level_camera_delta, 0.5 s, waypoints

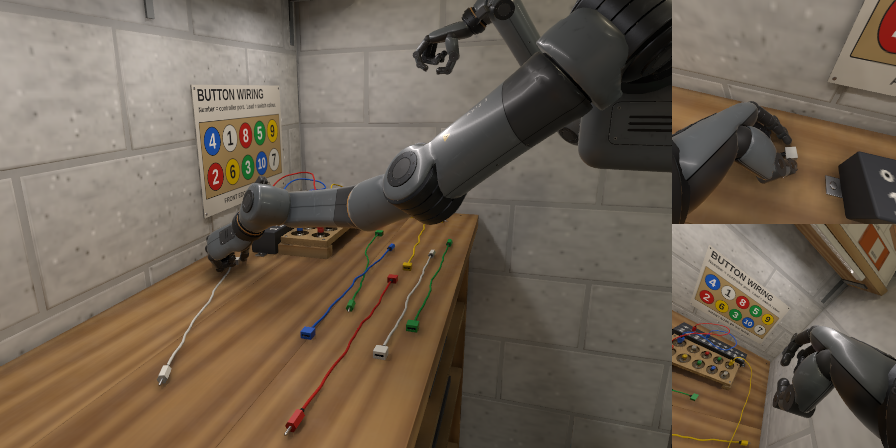R 241 -42 1251, -23 96 14, -83 -27 49, 8, tips 17 29 108, 25 64 109, 6 44 75, -13 40 67. L -236 349 998, 4 75 66, 98 -16 12, 12, tips 17 -26 124, 25 -66 125, 6 -44 75, -13 -40 67. Base. Camera 1226, -1 27 96, 100 2 0

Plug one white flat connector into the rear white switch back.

R500500500500500500501t500499500i500500500m500500500r500500500 L500504500500500500492t500494500i500506500m500500499r500500499 B500500500
